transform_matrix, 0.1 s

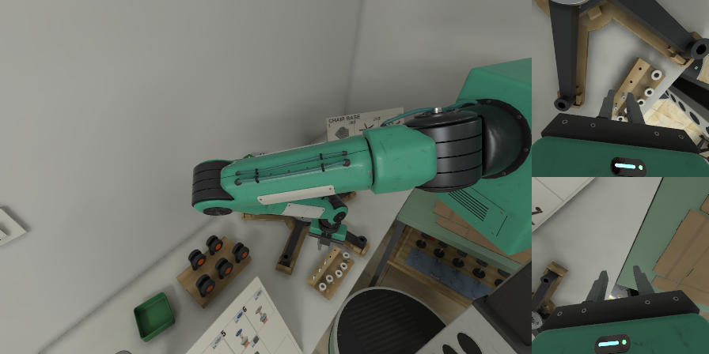R 452 -207 167, 0 0 -100, -45 -89 0, 47. L 254 304 95, 1 -1 -100, -62 -79 0, 23. Base. Camera -168 610 852, 74 -19 -65, -30 -95 -5
right matrix: 0.891 -0.454 -0.003 0.452 -0.454 -0.891 -0.004 -0.207 -0.001 0.005 -1.000 0.167; gripper: 0.047
left matrix: 0.787 -0.617 0.006 0.254 -0.617 -0.787 -0.007 0.304 0.009 0.002 -1.000 0.095; gripper: 0.023
base: 0.000 0.000 0.000

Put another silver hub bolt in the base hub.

right matrix: 0.891 -0.454 -0.005 0.452 -0.454 -0.891 -0.003 -0.207 -0.003 0.005 -1.000 0.167
left matrix: 0.758 -0.652 -0.005 0.233 -0.652 -0.758 -0.003 0.307 -0.002 0.005 -1.000 0.086
